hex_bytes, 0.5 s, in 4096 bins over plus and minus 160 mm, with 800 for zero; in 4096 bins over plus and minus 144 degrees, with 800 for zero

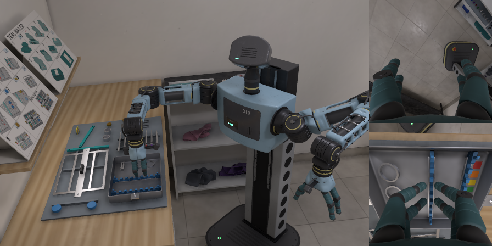R -242 922 1172, 0 100 0, 11 0 -99, 14, tips 19 -15 131, 19 15 131, -19 15 131, -19 -15 131. L 384 869 884, 0 100 0, -67 0 74, 112, tips 19 66 131, 19 -66 131, -19 -66 131, -19 66 131. Base. Camera 980, -3 51 86, 100 6 0

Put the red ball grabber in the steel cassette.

8813116D17F381164AFE48008297F18007AB7E38007BA7E580083B7F2800800800800800800000800800800800800800800800800800800800800800800
